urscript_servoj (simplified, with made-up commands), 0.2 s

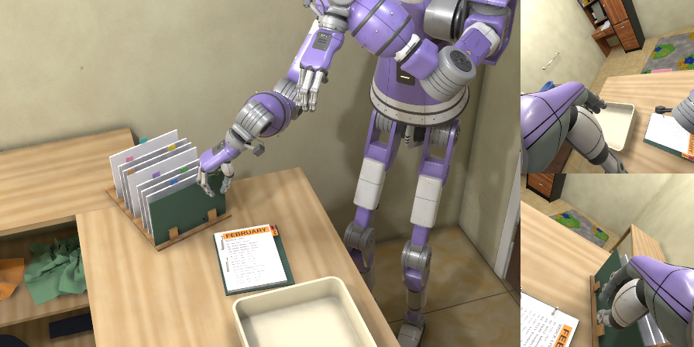R joints 47 15 -12 88 -13 -99 54, 556 -294 164, 0 -1 -100, 60 -80 0, 13, tips 15 33 124, 24 61 125, 6 60 125, -10 40 66. L joints 106 4 -57 91 51 -115 67, 480 -66 475, 0 0 -100, -100 0 0, 96, tips 15 12 123, 21 -106 124, 4 -106 125, -13 -107 122. Torso joints 511. Base. Camera 1766 554 1378, -67 -40 -62, -49 87 -4
right: servoj([0.8262, 0.2533, -0.2038, 1.5394, -0.2268, -1.7279, 0.9482])
right: rq_move(221)
right: set_thumb([0.015, 0.033, 0.124])
right: set_index([0.024, 0.061, 0.125])
right: set_middle([0.006, 0.060, 0.125])
right: set_ring([-0.010, 0.040, 0.066])
left: servoj([1.8435, 0.0645, -0.9869, 1.5864, 0.8893, -2.0097, 1.1775])
left: rq_move(0)
left: set_thumb([0.015, 0.012, 0.123])
left: set_index([0.021, -0.106, 0.124])
left: set_middle([0.004, -0.106, 0.125])
left: set_ring([-0.013, -0.107, 0.122])
set_torso([0.511])
set_base([0.000, 0.000, 0.0000])

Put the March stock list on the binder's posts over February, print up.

right: servoj([0.7988, 0.3859, -0.1407, 1.6752, -0.0059, -1.7006, 0.6573])
right: rq_move(222)
